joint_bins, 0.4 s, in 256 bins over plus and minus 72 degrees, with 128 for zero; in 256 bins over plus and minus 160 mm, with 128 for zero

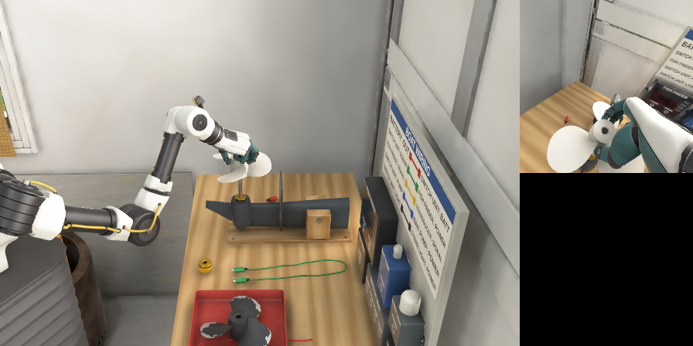R joints 52 11 94 -10 -101 45, 616 -351 1089, 31 14 -94, 63 -77 9, 42, tips 14 18 124, 24 75 125, 5 75 125, -10 43 56, -22 42 51. Torso joints 322. Base. Camera -476 -1125 1872, 71 46 -53, 54 -84 -1

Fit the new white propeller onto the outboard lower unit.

118 128 129 129 136 131 74 128 128 128 128 128 128 128 128 128 128 128 128 128 128 128 128 128 128 128
